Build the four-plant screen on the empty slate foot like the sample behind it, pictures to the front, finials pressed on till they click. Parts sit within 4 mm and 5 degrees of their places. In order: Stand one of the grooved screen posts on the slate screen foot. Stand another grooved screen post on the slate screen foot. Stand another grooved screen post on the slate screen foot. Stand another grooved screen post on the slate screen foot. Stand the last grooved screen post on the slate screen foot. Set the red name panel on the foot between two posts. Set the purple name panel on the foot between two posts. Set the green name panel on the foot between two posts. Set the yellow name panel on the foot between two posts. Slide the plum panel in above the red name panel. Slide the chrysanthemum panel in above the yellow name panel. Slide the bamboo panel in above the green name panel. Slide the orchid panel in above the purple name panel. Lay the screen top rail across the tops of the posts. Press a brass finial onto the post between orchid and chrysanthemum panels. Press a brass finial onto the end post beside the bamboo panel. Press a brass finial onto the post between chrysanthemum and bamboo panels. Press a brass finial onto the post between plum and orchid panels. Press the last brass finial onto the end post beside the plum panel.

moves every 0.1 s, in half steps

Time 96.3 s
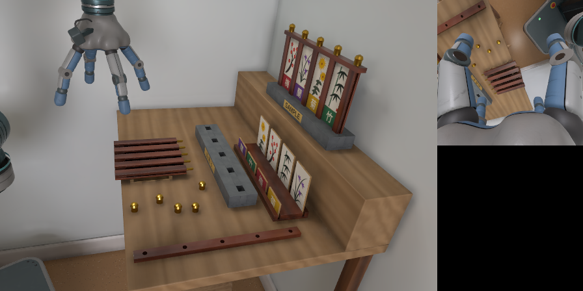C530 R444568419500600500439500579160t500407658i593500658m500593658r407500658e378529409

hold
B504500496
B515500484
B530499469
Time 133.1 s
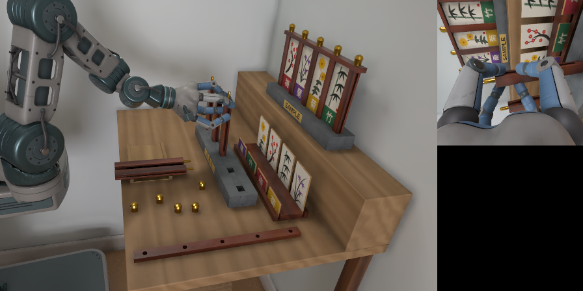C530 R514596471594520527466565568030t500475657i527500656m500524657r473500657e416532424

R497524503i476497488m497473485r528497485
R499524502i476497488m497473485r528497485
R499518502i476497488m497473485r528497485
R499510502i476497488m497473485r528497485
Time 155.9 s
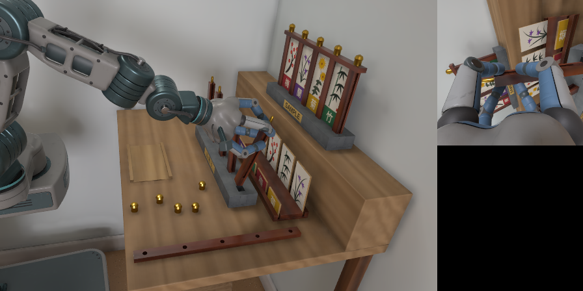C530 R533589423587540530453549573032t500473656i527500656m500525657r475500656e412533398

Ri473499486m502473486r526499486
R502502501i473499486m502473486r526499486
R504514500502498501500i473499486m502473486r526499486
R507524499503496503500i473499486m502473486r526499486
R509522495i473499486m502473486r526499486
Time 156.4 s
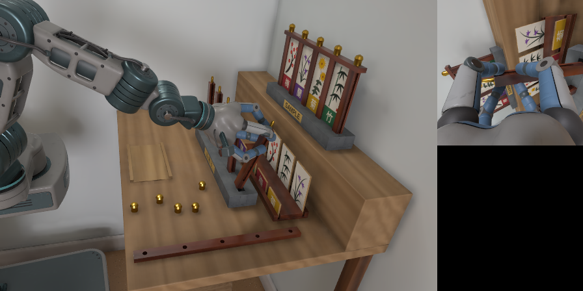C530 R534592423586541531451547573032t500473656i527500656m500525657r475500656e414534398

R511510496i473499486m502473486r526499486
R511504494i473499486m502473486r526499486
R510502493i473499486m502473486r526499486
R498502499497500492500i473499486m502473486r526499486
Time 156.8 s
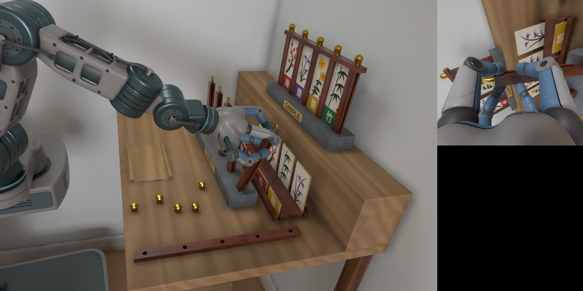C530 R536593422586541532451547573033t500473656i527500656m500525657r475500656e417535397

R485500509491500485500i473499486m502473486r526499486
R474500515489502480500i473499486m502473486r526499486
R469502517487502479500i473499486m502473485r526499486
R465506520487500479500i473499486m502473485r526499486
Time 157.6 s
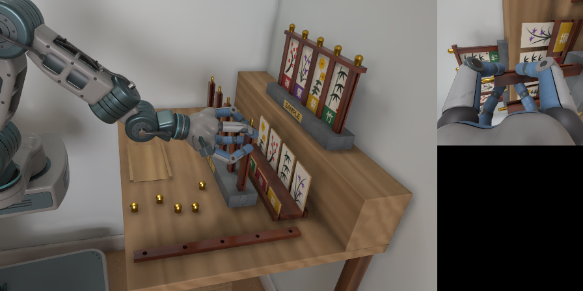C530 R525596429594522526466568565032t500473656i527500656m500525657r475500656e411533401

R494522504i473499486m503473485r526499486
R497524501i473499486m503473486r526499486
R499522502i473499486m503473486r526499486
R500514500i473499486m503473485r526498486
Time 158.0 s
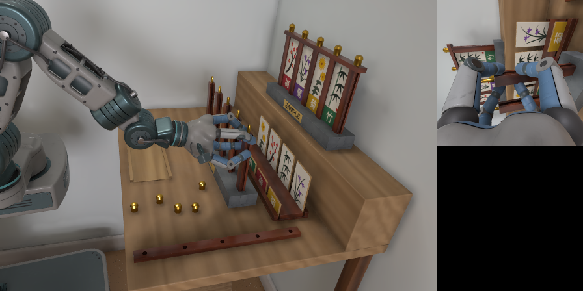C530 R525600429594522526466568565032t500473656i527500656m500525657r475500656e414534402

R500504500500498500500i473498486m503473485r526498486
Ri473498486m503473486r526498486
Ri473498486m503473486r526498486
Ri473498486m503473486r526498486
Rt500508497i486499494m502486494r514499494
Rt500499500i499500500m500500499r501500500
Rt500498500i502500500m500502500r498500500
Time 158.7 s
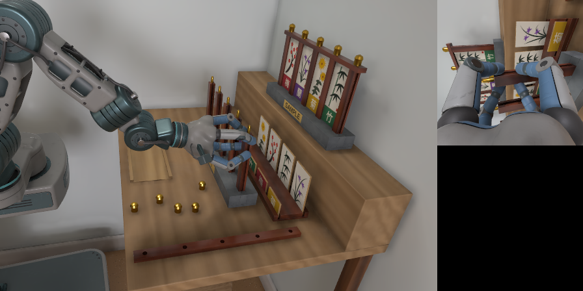C530 R525600429594522527465568564034t500472656i528500657m500526657r474500657e414535401

Rt500496500i504500500m500504500r496500500
hold
hold
Rt500499500
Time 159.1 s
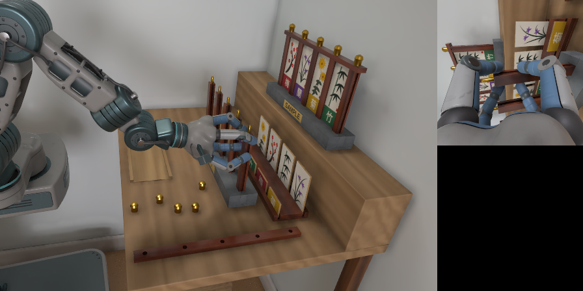C530 R525600429594522527465568564042t500469656i531500657m500530657r470500657e414535401

Ri501500500m500504500r497500500
R496500498t500498501i502500500r496500500
R488498497m500504500
R475494493t500498501i502500501
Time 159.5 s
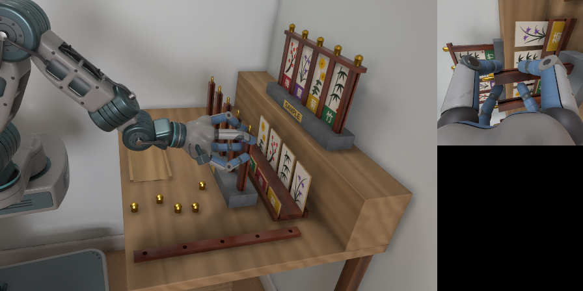C530 R523600428594522527465568564048t500467657i533500657m500533657r467500657e413534401

R459488489
R449478486
R443472486t500499500
R447472486r499500501
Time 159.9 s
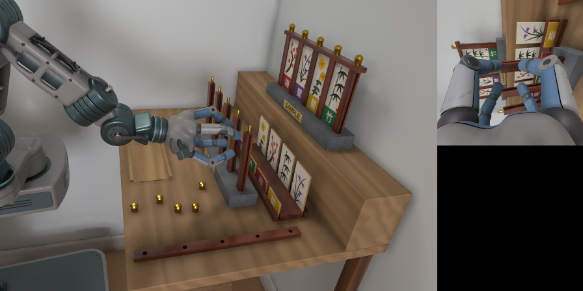C530 R512595425594522527465568564049t500466657i534500658m500534657r466500657e402531399

R459478489
R476486494500500500500
hold
R499498502
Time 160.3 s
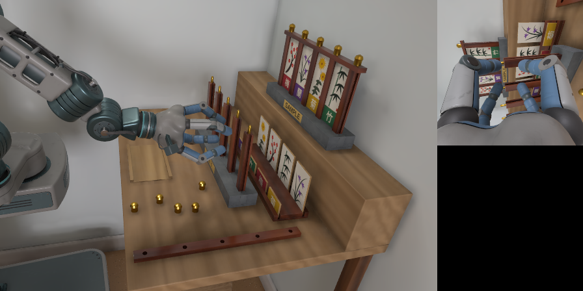C530 R508593424594522527466568564050t500465657i534500658m500534657r465500658e395530398

hold
hold
hold
R500492500e498494499
R500476500e498480499
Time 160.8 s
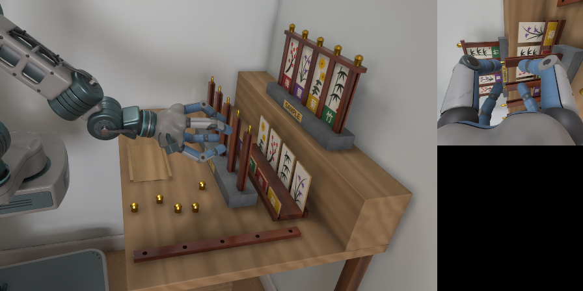C530 R508592425594522527465568564050t500465657i534500658m500534657r465500658e394530398

R500460500e498464499
R501450498e494456499
R500448500e494456499
R500454500e497456501
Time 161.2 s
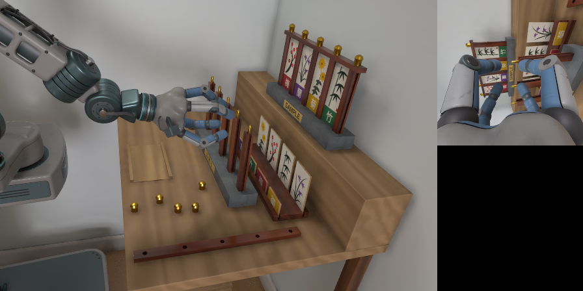C530 R508581424594522527466568564050t500465657i534500658m500534657r465500658e393521398

R500458500e500458500
R500460500e500460500
R500462500e500460500
R500462500e502460501
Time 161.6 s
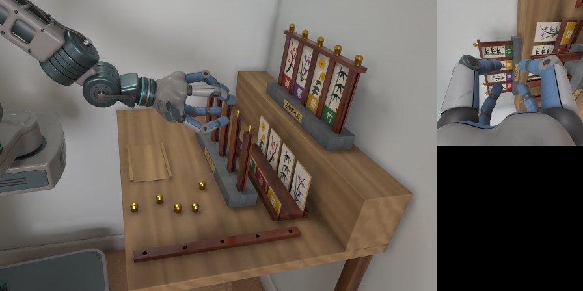C530 R508574424594522527465568564050t500465657i534500658m500534657r465500658e393513398

R500468500e506460501
R500480500e511468500
hold
hold
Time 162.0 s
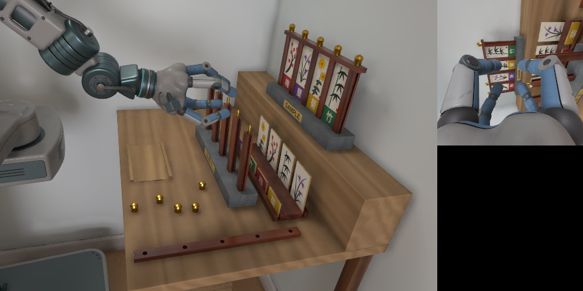C530 R508569424594522527465568564050t500465657i534500658m500534657r465500658e395506398

hold
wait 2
Rt500501500
Rt500508502i499500503m500499503r503500502
Rt500531500i495500507m500496508r504500507
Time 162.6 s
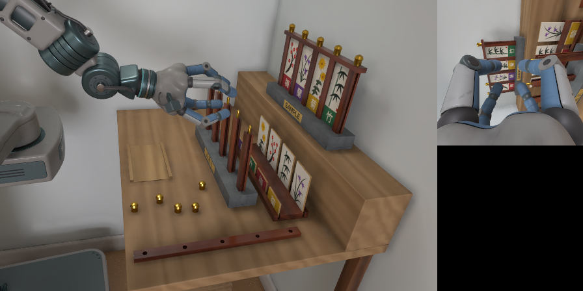C530 R508569424594522527465568564048t500467658i534500658m500534658r466500658e395506398

Rt500551491i493500509m500493509r507500509
Rt500554482i496500508m500496508r508500507
Rt500537482i494500503m500494503
Rt500520486i495500500m500495500
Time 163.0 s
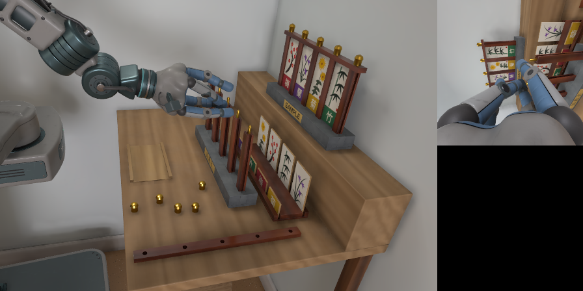C530 R508569424594522527465568564000t500521648i529500668m500533668r473500667e395506398

Rt500508493m500495499r501500500
Rt500500499i496500497m500489495r503500497
Rt500493504i494500486m500488485r507500487
Rt500483509i493500470m500487468r506500469
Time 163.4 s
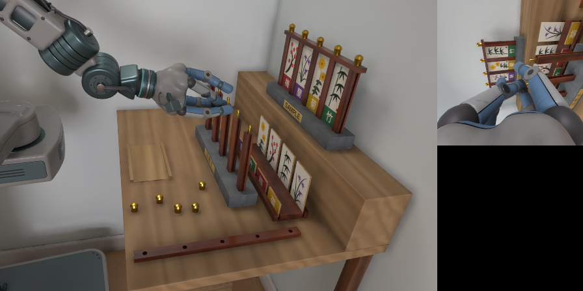C530 R508569424594522527465568564000t500521648i522500664m500530665r478500664e395506398

Rt500482508i499500461m500492459r503500461
Rt500484507i502500473m500494470r501500470
Rt500493502m500496482r497500486
Rt500494503i504500497m500502496r495500497
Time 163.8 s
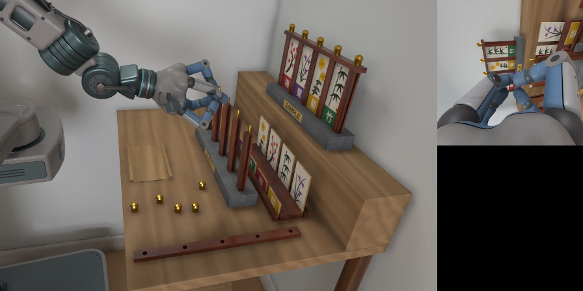C530 R508569424594522527465568564000t500503656i520500629m500522629r482500628e395506398

Rt500496502i502500496m500500495r497500497
Rt500491501i501500496m500496502
Rt500491501m500496502r500500497
Rt500492500m500496502
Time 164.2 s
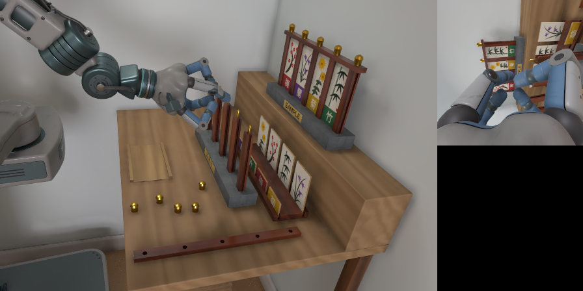C530 R508569424594522527465568564006t500495657i521500625m500520629r479500625e395506398

Rt500497499m500495502
Rm500495502
Rm500495501
Rm500495501
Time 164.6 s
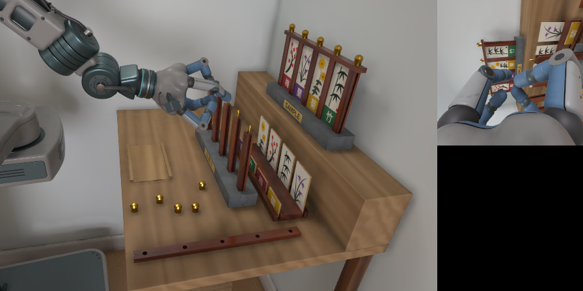C530 R508569424594522527465568564004t500492656i521500625m500515631r479500625e395506398

Rm500495501
Rm500495501
Rm500495501
Rm500495501
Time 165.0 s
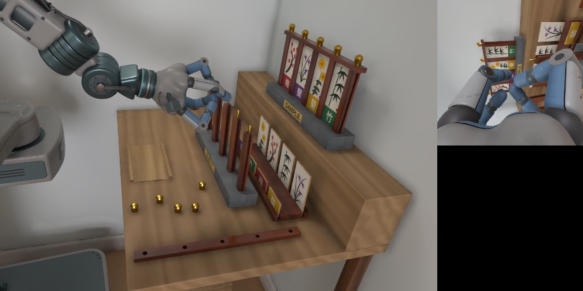C530 R508569424594522527465568564000t500492656i521500625m500510632r479500625e395506398

Rm500497502
Rm500499503
Rm500501504
R502500501503502503500m500502504
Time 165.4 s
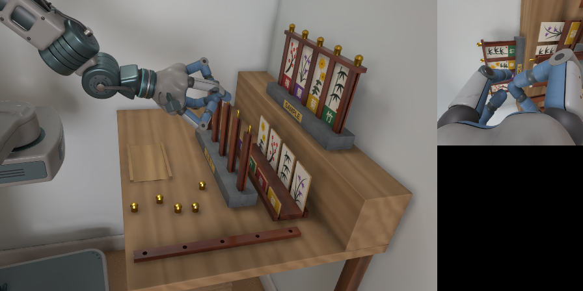C530 R508569424594522527465568565000t500492656i521500625m500507636r479500625e395506398

R505502502506504507500m500502504
R511506509512506512500m500502504
R516510514518508519500m500503504
R521510518522512525500m500503504
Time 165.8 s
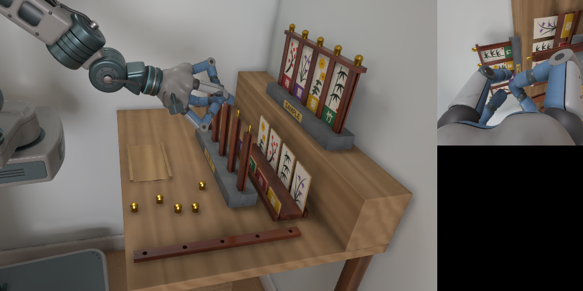C530 R511571426592530525462557573000t500492656i521500625m500510641r479500625e395506399

R522508519525514528500m500503504
R522510519525516528500m500503504
R522510519525516528500m500503504
R522508520523518528500m500503504
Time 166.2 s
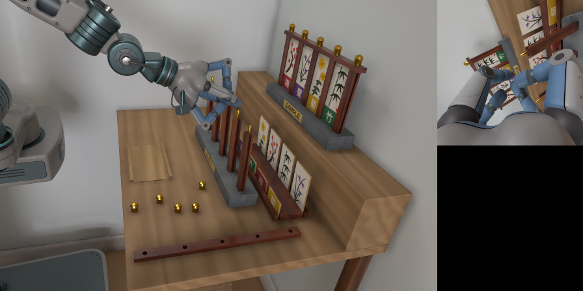C530 R515573430587544522462534586002t500492656i521500625m500513645r479500625e399506401

R522506520523520528500m500503504
R521506522524520526500m500503503
R520504524522520525500m500503503
R520502524522522525500m500503503
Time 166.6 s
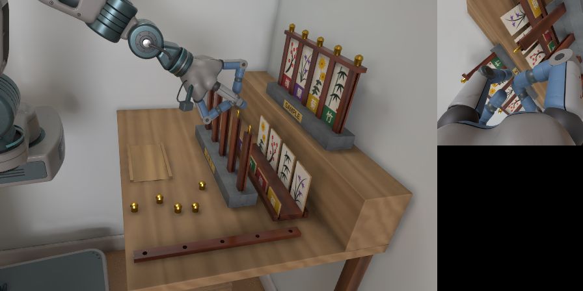C530 R519575435581556517471513595006t500492656i521500625m500517649r479500625e404506404

R520502524521524527500m500503503
R518504523519524526500m500503503
R519504521518524523500m500503503
R518502523518526523500m500503503
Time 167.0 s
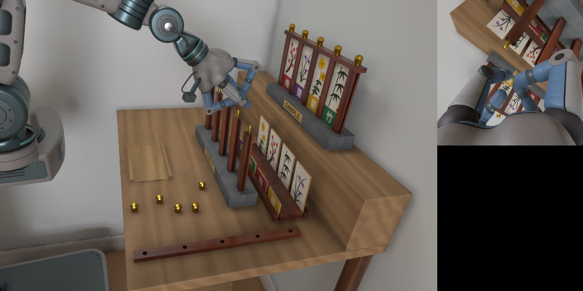C530 R523576439572568513488494599010t500492656i521500625m500521653r479500625e411507408

R518504523518528523500m500503503
R517506521518528523500m500504503
R518508519516528522500m500504503
R519508517514530522500
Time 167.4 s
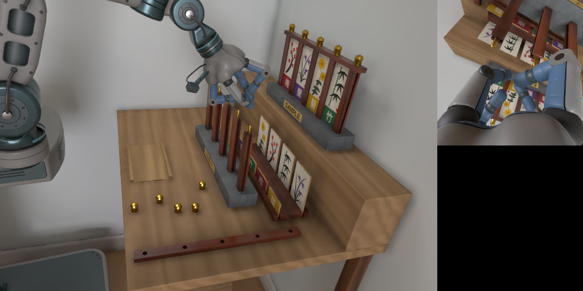C530 R526578443562578508511482598014t500492656i521500625m500525656r479500625e420508413

R518512519514530522500
R517514516513530521500
R519516513513532521500
R519520511511532520500e551520529
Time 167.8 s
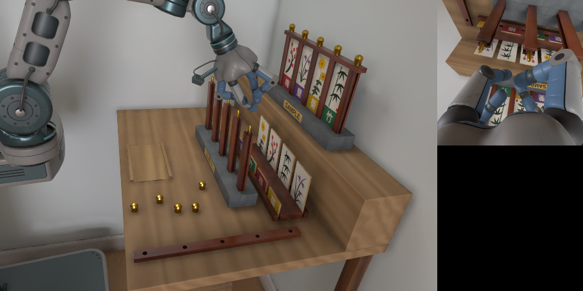C530 R530581446550586503536476590015t500492656i521500625m500526657r479500625e430511419

R519524511508532521500e551524529
R519530506508534521500e552524530
R520534504509534519500e553526528
R521538503507534518500
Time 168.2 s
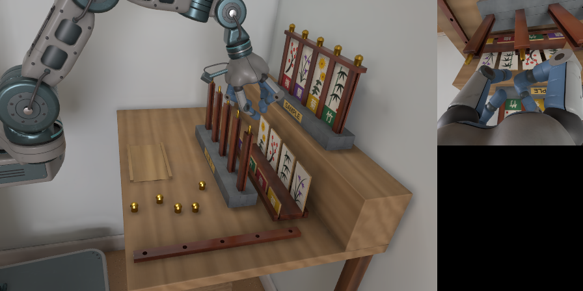C530 R534588447537593498560478577015t500492656i521500625m500526657r479500625e441516425

R519542497505536518500
R519548495504536517500
R519552495504536517500
R520554494502536516500
